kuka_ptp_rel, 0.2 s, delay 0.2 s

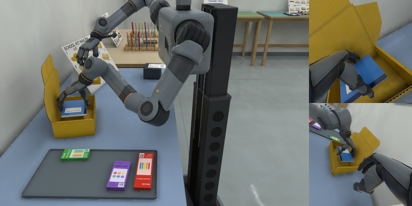R joints 123 109 -148 123 -48 21 129, 466 -228 1055, 12 13 -98, 70 70 17, 40, tips 17 19 124, 26 75 125, 6 75 125, -15 75 121. L joints 30 23 -52 109 7 -82 63, 539 -16 934, 1 -10 -100, -100 6 -2, 96, tips 22 8 124, 30 -114 120, 6 -108 122, -18 -106 121. Torso joints 714. Base. Camera 407 1108 1470, -19 -88 -44, -98 21 0

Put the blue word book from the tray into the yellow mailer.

R: PTP_REL {A1 0.05, A2 0.01, A3 0.02, A4 0.05, A5 -0.20, A6 0.01, A7 0.22}
R: GRIP(39.4)
L: PTP_REL {A1 -0.87, A2 -0.01, A3 -1.32, A4 -2.12, A5 -1.44, A6 2.78, A7 0.40}
L: GRIP(87.4)
